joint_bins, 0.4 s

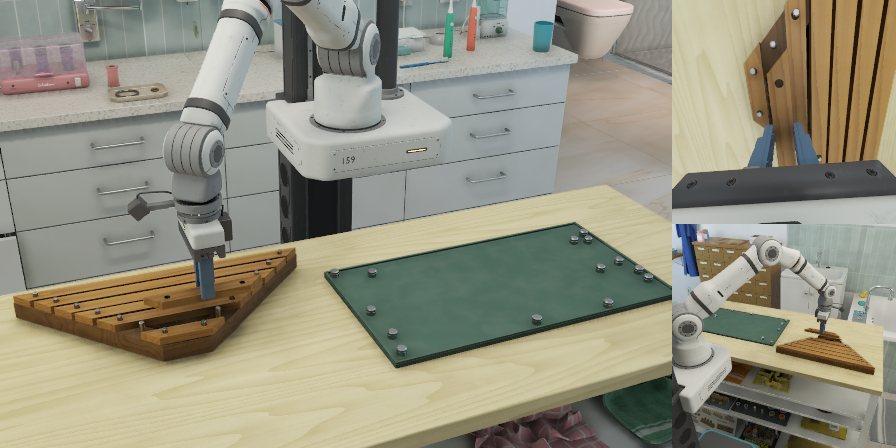R joints 42 52 79 0 50 48, 539 -427 93, 0 1 -100, -100 -1 0, 23. Torso joints 590. Base. Camera 1626 -635 746, -83 32 -45, 36 93 1

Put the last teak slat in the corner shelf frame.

135 143 102 128 139 121 0 128 128 128 128
